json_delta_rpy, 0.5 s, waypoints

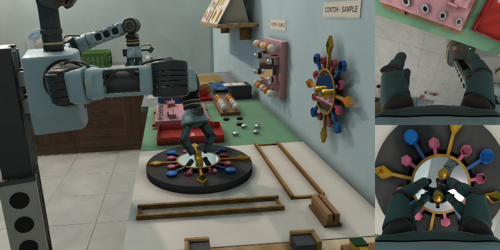R 449 -197 65, -2 -42 -91, -100 5 0, 32, tips 19 -24 131, 19 25 131, -19 24 131, -19 -24 131. L 382 395 227, 0 0 -100, 0 -100 0, 112, tips 19 66 131, 19 -66 131, -19 -66 131, -19 66 131. Base. Camera 53 -1240 488, 31 90 -29, 94 -34 -4

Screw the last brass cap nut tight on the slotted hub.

{"right": {"position": {"x": 14.6, "y": 9.7, "z": 0.7}, "rotation": {"roll": -0.2, "pitch": -0.1, "yaw": 73.6}, "index": {"index_x": 0.0, "index_y": 0.1, "index_z": -0.1}, "middle": {"middle_x": 0.0, "middle_y": -0.1, "middle_z": 0.1}, "ring": {"ring_x": 0.0, "ring_y": -0.1, "ring_z": 0.1}}, "left": {"position": {"x": 0.0, "y": -0.2, "z": 0.1}, "rotation": {"roll": 0.1, "pitch": -0.1, "yaw": 0.0}}}
